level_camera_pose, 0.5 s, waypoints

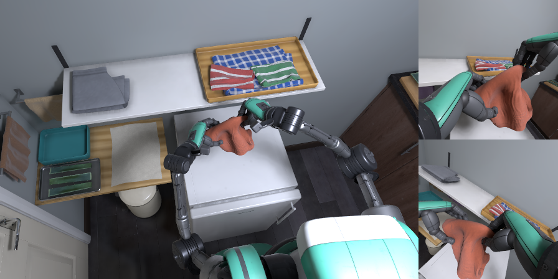R 144 839 522, -30 95 5, -39 -17 90, 2, tips 15 37 125, 22 55 127, 3 53 126, -12 47 122, -28 48 109. L 69 895 502, 72 63 29, 16 26 -95, 42, tips 15 -16 125, 21 -75 126, 4 -71 126, -13 -72 121, -28 -90 109. Base. Camera 1360, 4 88 47, 100 -4 0
R536710380470595505461483590002t500500500i500500500m500500500r500500500l500500500 L517724375572563529516526405042t500500500i500500500m500500500r500500500l500500500 B500500500

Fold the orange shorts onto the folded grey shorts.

R536710380470595506461482590000t503525489i498484493m501492496 L517724375572563529516526405023t500492500i500512500m500512500r500508500
